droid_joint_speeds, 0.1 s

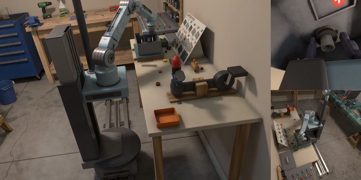R joints -54 50 -1 73 -18 66 135, 431 506 903, 0 0 -100, -99 17 0, 55. Torso joints 499. Base. Camera 214 -1300 1539, 1 85 -52, 99 -8 -11

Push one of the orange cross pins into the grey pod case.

[-0.01, -0.13, -0.03, -0.12, -0.08, 0.31, -0.12, 0.24, 0.000, 0.000, 0.000, 0.00]
